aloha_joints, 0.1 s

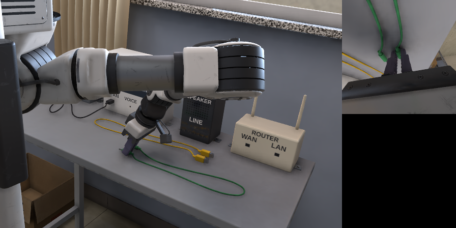R joints 58 100 -114 125 104 -45 -46, 603 88 15, -8 41 -91, -98 -18 0, 10. Torso joints 628. Camera -66 -548 531, 74 55 -39, 62 -78 10
[1.012, 1.739, -1.993, 2.177, 1.810, -0.793, -0.803, 0.09, 0.628]

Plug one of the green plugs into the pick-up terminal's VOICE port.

[1.011, 1.740, -1.992, 2.178, 1.807, -0.791, -0.800, 0.00, 0.628]
